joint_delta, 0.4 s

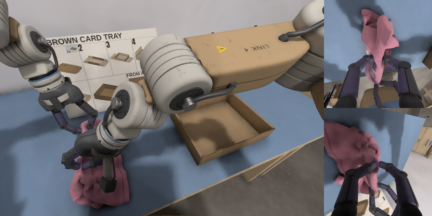R joints 111 -9 -91 102 -43 1 100, 252 189 918, -6 66 -75, -27 71 65, 0, tips 0 -9 143, 0 7 145. L joints 136 34 -125 110 -59 38 -84, 364 226 906, -11 -19 -98, 34 -93 14, 0, tips 0 10 144, 0 -6 143. Torso joints 373. Base. Head 0 45. Camera 117 2 1244, 70 0 -71, 0 -100 0

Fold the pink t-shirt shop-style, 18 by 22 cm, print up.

R489495489501503484494500t500526484i500462472 L485518499511515478498500t500474483i500535475 B500500500
